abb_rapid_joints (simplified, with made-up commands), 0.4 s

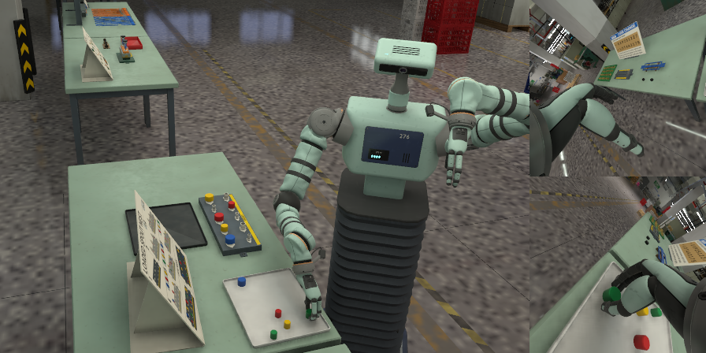R joints 33 20 -14 79 55 -78 11, 570 -179 21, 0 -1 -100, 87 50 0, 29, tips 13 16 105, 18 58 105, 4 58 105. L joints 119 59 -77 91 121 -103 92, 523 121 484, 0 0 -100, -100 0 0, 81, tips 13 10 103, 18 -89 104, 3 -90 105. Torso joints 298. Base. Camera 1806 -103 1056, -88 -16 -44, -20 98 4
T_ROB_R: MoveAbsJ [33.3,20.3,-13.7,79.5,55.3,-77.7,10.5], v10, fine, tool0;
T_ROB_R: g_MoveTo 29.1;
T_ROB_R: Set_thumb [13.1,16.3,104.9];
T_ROB_R: Set_index [17.5,57.6,105.3];
T_ROB_R: Set_middle [3.6,58.3,105.1];
T_ROB_L: MoveAbsJ [119.3,58.7,-76.7,91.2,120.8,-102.7,91.6], v10, fine, tool0;
T_ROB_L: g_MoveTo 80.6;
T_ROB_L: Set_thumb [12.7,10.3,103.3];
T_ROB_L: Set_index [17.8,-89.0,104.3];
T_ROB_L: Set_middle [3.5,-89.5,105.2];
Set_torso [298.2];
Set_base [0.0,0.0,0.0];

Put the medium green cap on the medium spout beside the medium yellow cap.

T_ROB_R: g_MoveTo 5.8;
T_ROB_R: Set_thumb [12.2,24.9,104.9];
T_ROB_R: Set_index [17.5,49.7,105.3];
T_ROB_R: Set_middle [3.6,50.3,105.1];
Set_base [0.0,0.1,0.0];
